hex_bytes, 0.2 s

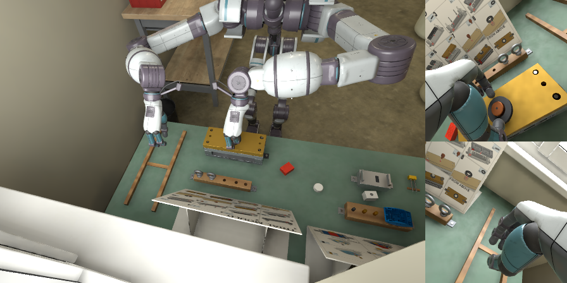R -292 784 578, 0 100 0, -26 0 -97, 20, tips 21 38 153, 34 78 154, 9 78 154. L 1 817 579, 8 99 14, 25 -16 96, 31, tips 22 -23 139, 23 -92 142, 9 -56 78. Base. Camera 925, -9 82 57, 99 11 0

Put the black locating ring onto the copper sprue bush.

800800800800800800D5B8008008008008008008008008007FA81E744800800800B507FB82D82E7FB7DB81380080D848800800800
